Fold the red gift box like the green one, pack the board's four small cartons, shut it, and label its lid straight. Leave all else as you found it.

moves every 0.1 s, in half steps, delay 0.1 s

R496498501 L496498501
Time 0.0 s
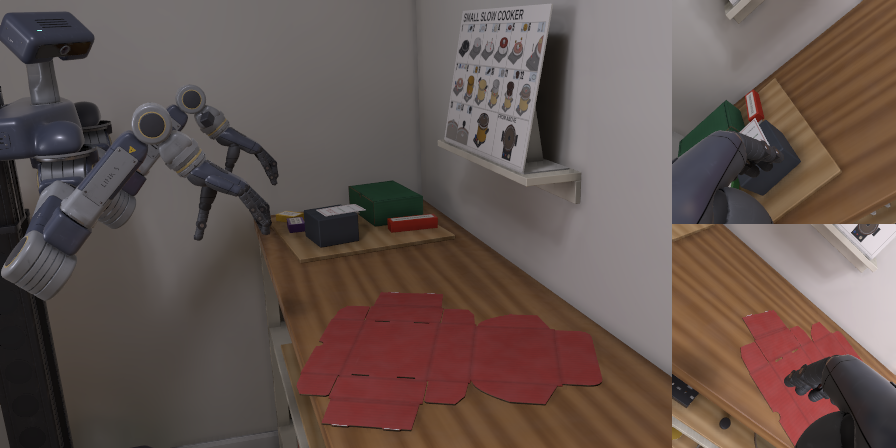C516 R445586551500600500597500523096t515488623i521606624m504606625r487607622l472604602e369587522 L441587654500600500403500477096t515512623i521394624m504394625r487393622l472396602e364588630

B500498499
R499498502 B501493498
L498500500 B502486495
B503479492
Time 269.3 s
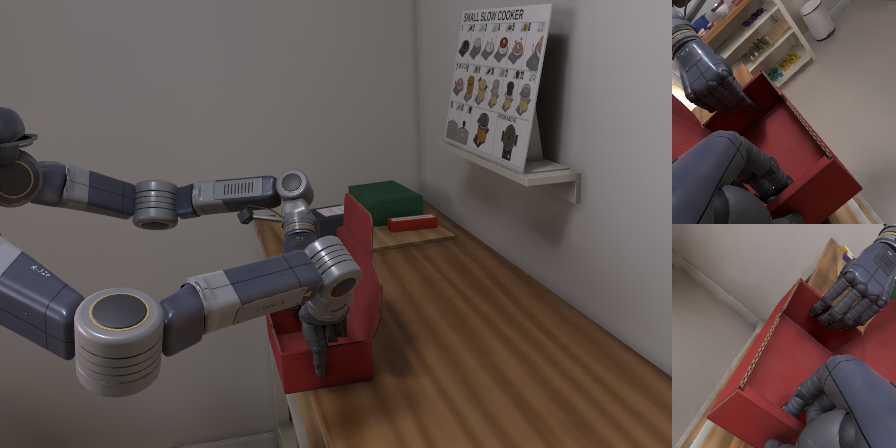C516 R482629499502600504482496598000t515534624i517553623m507545561r490543556l478542551e432579420 L472627552501600493492507599004t515465624i522445626m504446625r487447622l472448609e398583597

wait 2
L498500500
hold
B500501500
B500505498
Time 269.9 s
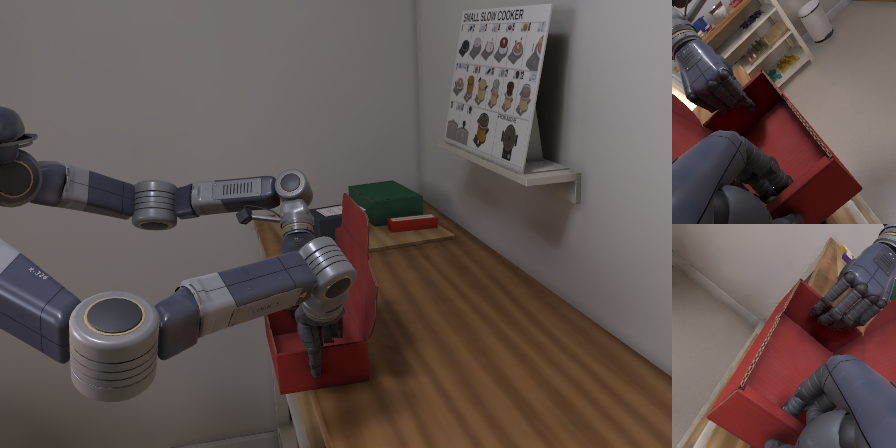C516 R481629499501600504482496598000t515534624i517553623m507545561r490543556l478542551e432579420 L472627552501600493492507599004t515465624i522445626m504446625r487447622l472448609e398584597

Lm500503499 B501511495
B502519492
B503527489
B504534486
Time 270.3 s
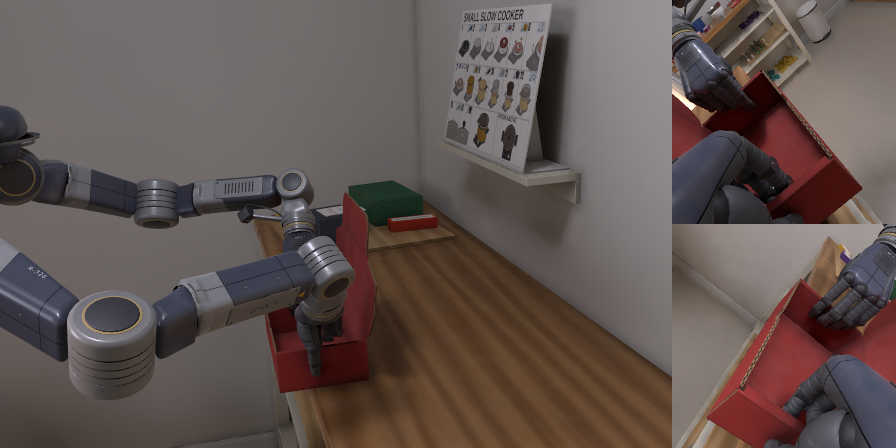C516 R481629501501600504484496599000t515534624i517553623m507545561r490543556l478542551e430579423 L472627554501600493493507600004t515465624i522445626m503446625r487447622l472448609e399584601

B504539483
B505545481
B506550479
B506555477
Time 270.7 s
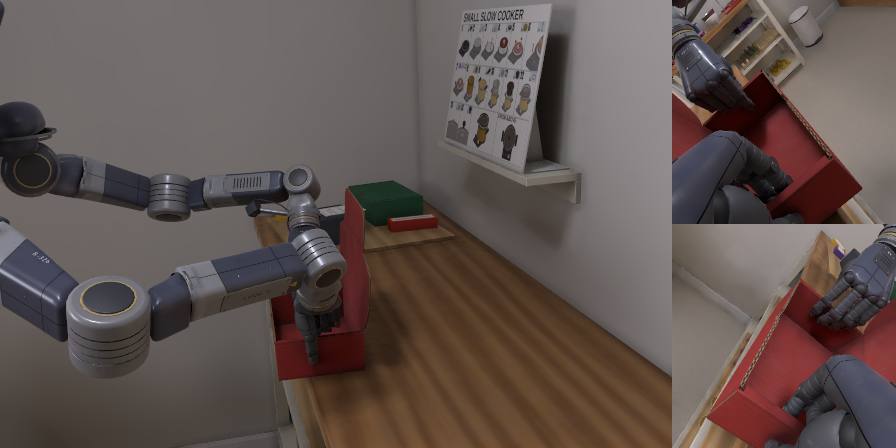C516 R480629511502600504489496599000t515534624i517553623m507545561r490543556l478542551e426579436 L474627565500600493498507600004t515465624i522445626m503446626r487447622l472448609e403584615

B507559475
B508563473
Lt499482494i498511496l501500500 B508566472
B508568471
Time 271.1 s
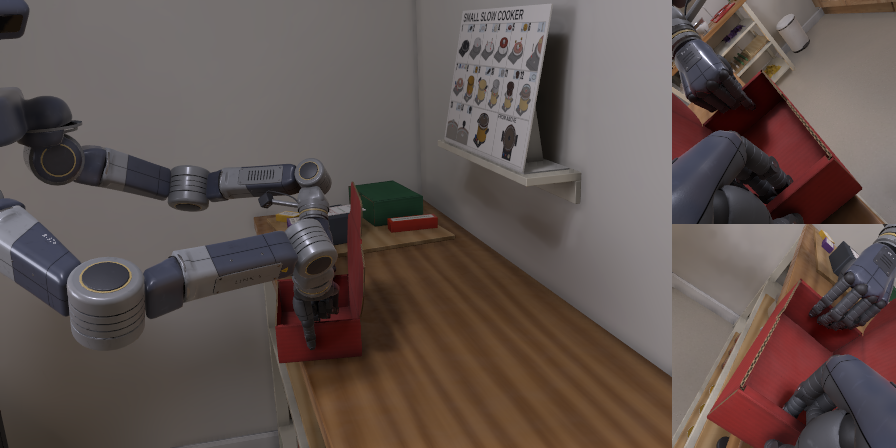C516 R479629526502600504496496600000t515534624i517553623m507545561r490543556l478542551e419579455 L477627580500600493506507600004t515465624i522445626m503446626r487447622l472448609e411584635

B508569471
B508569470
B508569470
B508568471
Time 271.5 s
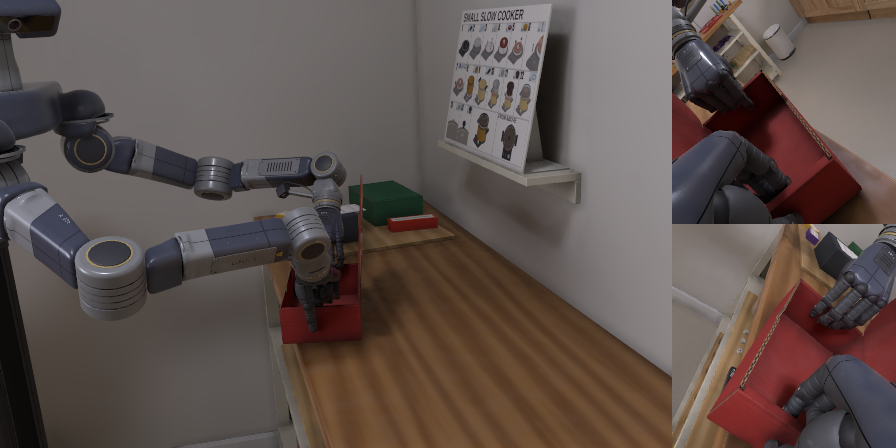C516 R480629544502600504505496600000t515534624i517553623m507545561r490543556l478542551e414579478 L482627598499600493515507599004t515464624i521445626m503446626r487447622l473448609e421584659

B508567472
B508564473
B507561474
R498500499 B507557476
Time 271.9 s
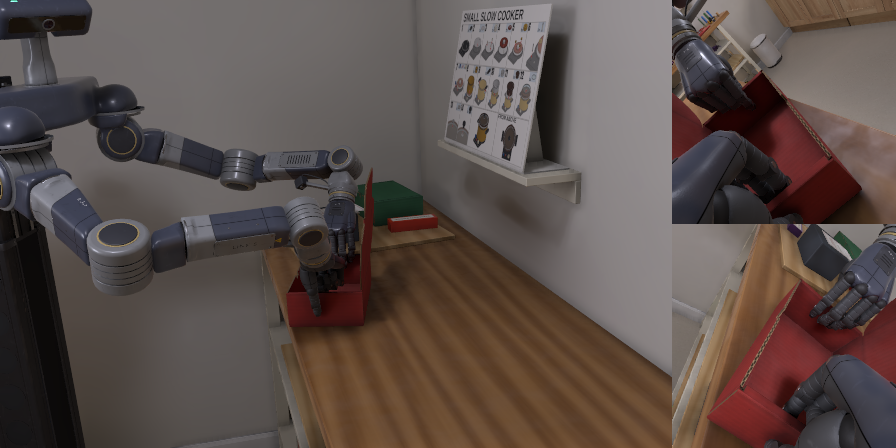C516 R482629561503600503514496599000t515534624i517553623m507545561r490543556l478542551e410579501 L489627615499600493523507597004t515464624i521445626m503446626r487447622l473448609e434584680

B506552478
B505547480
Lt500483493i499512495m501504498l499500500 B504541482
B504535485
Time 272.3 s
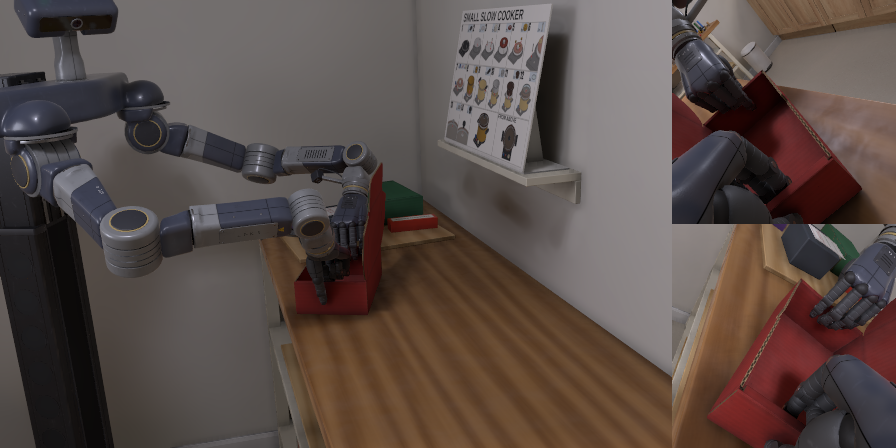C516 R485629575503600503521496598000t515534624i517553623m507545561r490543556l478542551e409579520 L496627627498600493530507595004t515464624i521445626m503445626r487447622l473448609e445584697

B503528488
B502522491
B501515494
B501507497
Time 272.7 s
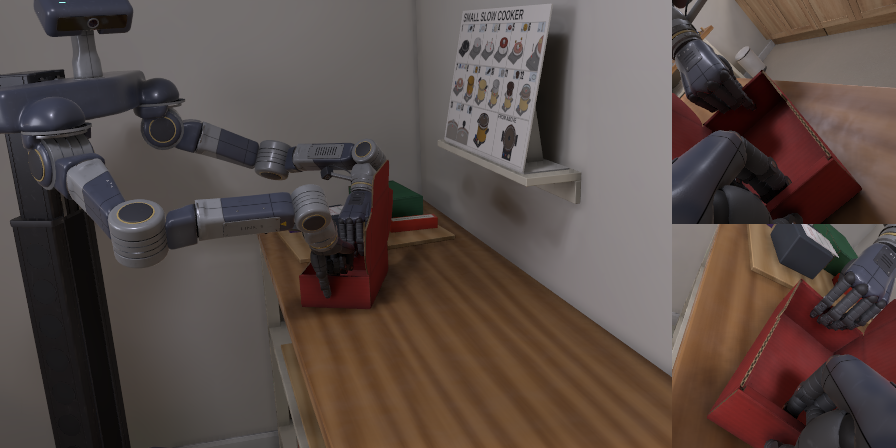C516 R487629582503600503525496597000t515534624i517553623m507545561r490543556l478542551e409579530 L500627634498600493534507594004t515465624i521445626m504446625r487447622l472447609e452584705

hold
hold
hold
hold
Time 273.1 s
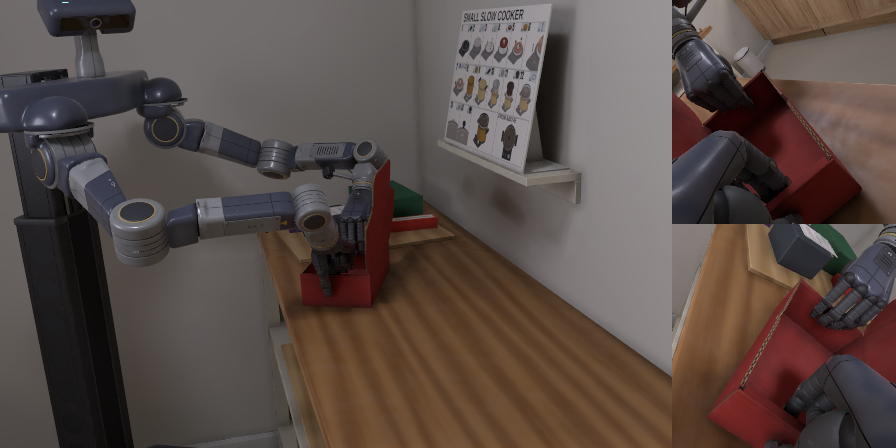C516 R487629583503600503525496597000t515534624i517553623m507545561r490543556l478542551e409579531 L500627635498600493534507594004t515465624i521445626m504446625r487447622l472447609e452584707

hold
R499498502t501513496i502491496m500500501 Lt500488496i500508497m500503499l501500500
Rt500504499i500497499 Lt500496499i500502499m500501500r500501500l501500500
Rt500499500i500501500 Lt500501500i500499500m500499500r500499500l500499500
Rt500498500i499502500 Lt500502500i500498500m500498500r500497500l499497500
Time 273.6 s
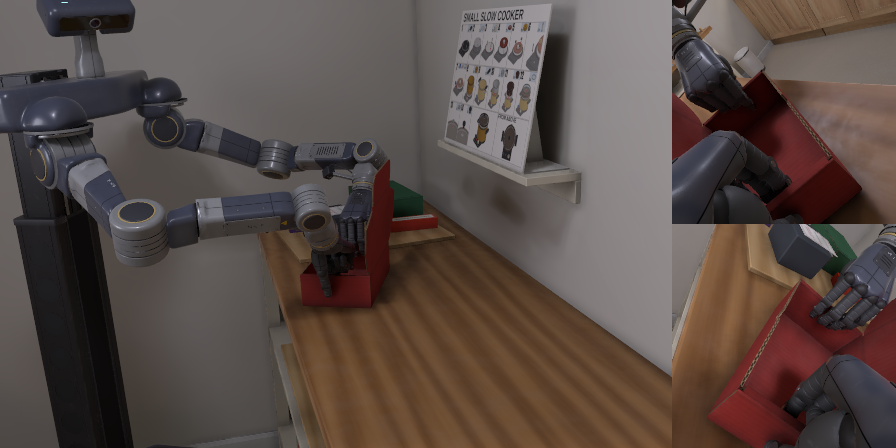C516 R487629583503600503525496597002t515532624i517554623m507545561r490543556l478542551e409579531 L500627635498600493534507594006t515466624i521444626m504445626r487447622l472447609e452584707

Rt500497500i500503500 Lt500503500i500497500m500496500r500496500l499496500
R498500500t500496499i499505500 Lt500504500i500495500m500494500r500494500l499494500
Rt500488500i499516502m500500502r500500503l500499501 Lt500512500i500486499m500489499r500488500l500483500
Rt500481500i499524502m500499507r500499504l501498505 Lt500519501i500481500m500479500r500478500l500478501
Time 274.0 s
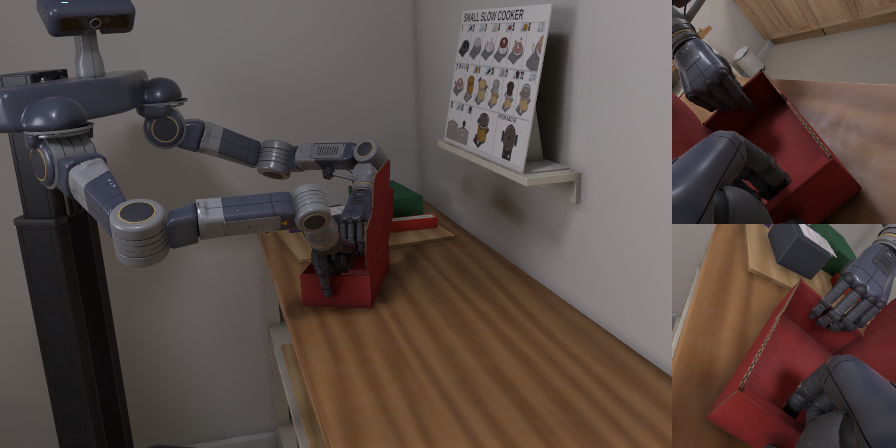C516 R487629583503600503525496597008t515529624i516559623m507545562r490543556l478542551e409579531 L500627635498600493534507594015t515470624i521439626m504440626r487441622l471442609e452584707

Rt500476500i499529501m499498513r500498507l500498504 Lt500522500i500477500r500475500l500476501
Rt500476500i499529500m499499510r500499504l501498506 Lt500514500i500485500m500485500l501486500
Rt500480500i500518500m499500509r499500503 Lm500491500l502494499
Ri500510500m500501510r500500502l501500504 Ll501496499
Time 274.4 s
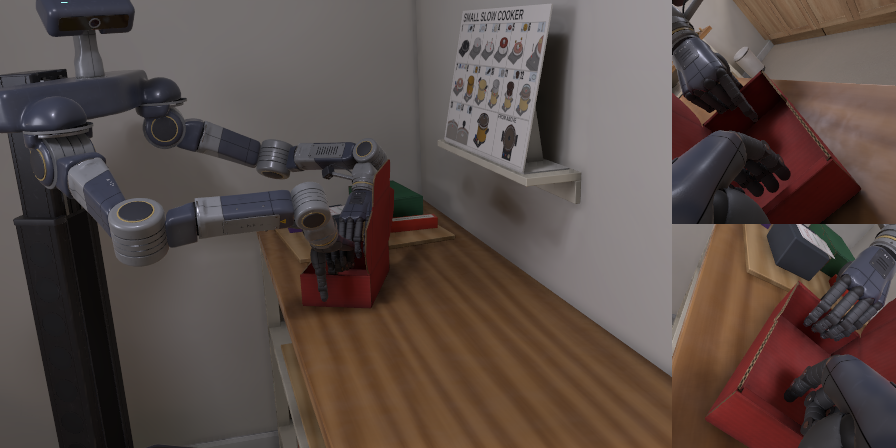C516 R487628583504600504525496597053t515501625i514595626m506543569r490541563l479539557e409579531 L500627635498600493534507594059t515491624i521416625m504419626r487415622l472416610e452584707

Ri500504500m500501510r500500502l500500502 Lm500497500
Ri500502500m500502511
Rm500503511r500499501
Rm499504511
R499508502m499504511r500499501 L500494502
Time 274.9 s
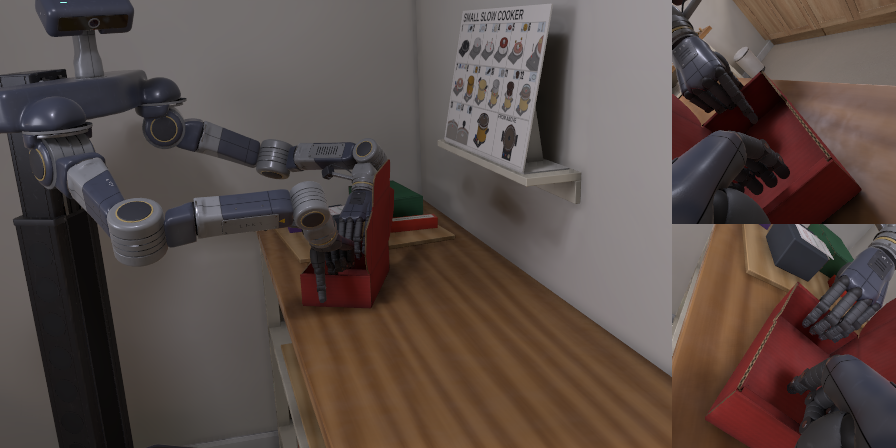C516 R487628582504600504525495597064t515492624i515601625m507541572r490541565l479539559e409579531 L500627635498600493534507594063t515492624i521415625m504414626r487414622l472412609e453584706

R499488504m499505511 L500474502
R497464505m500505510 L500452502
R497438505m500503503 L501436506498496499500
R493426506498508500500m500499495e503462489 L504432516492488500500
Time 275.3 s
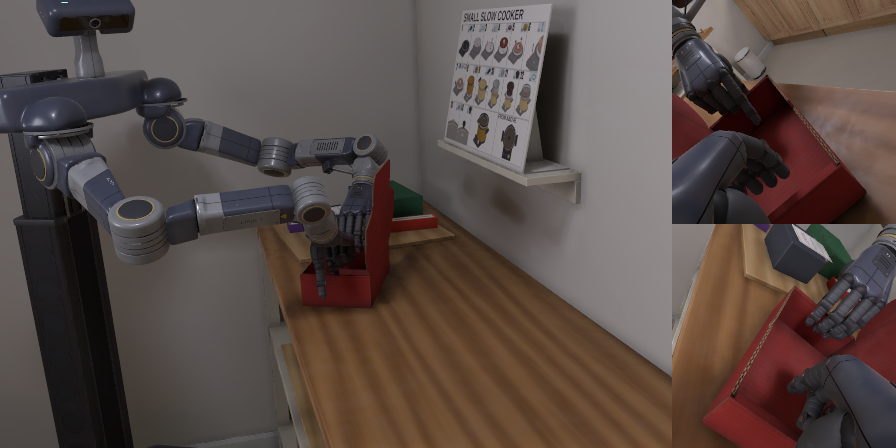C516 R487624583503600504525496597066t515492624i515601625m506546583r490540566l479539559e409577531 L501622635498600493534507594063t515492624i521415625m504414626r487414622l472412609e453582707

R481446521495530503500m500497492e491464480 L521452542475470500500
R472474536492550508500m500498494e481470476 L539476564463454499500
R468492545490562511500m500499496 L546490577457446501500
R467498550490568511500 L546494577455446501500e436562547
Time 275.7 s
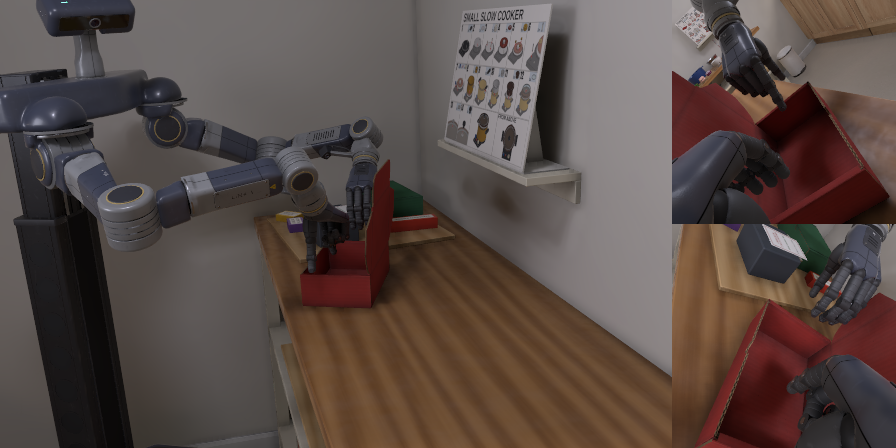C516 R484613587500600499544500590065t515492624i515601625m506544576r490540566l479539559e407570526 L506611642501597477514522596063t515492624i521415625m504414626r487414622l472412609e448585717

R465500550490570509500 L546496575455444501500e433562536
R466500546492566508500 L543496570459446500500e437558520
R478500528495542505500 L525496543475468498500
R492500508499516502500 L507498513491490498500
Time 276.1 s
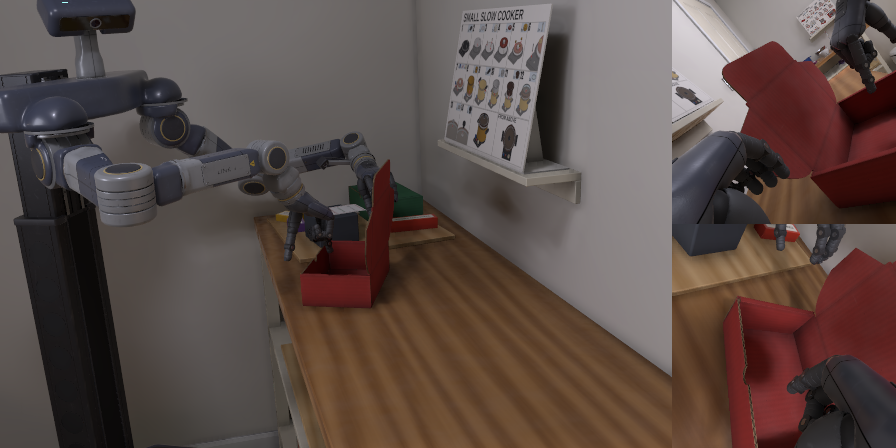C516 R476613598491599493584511554065t515492624i515601625m506544575r490540566l479539559e409558526 L518610659518584448473555579063t515492624i521415625m504414626r487414622l472412609e432600725

R498500499
hold
hold
hold
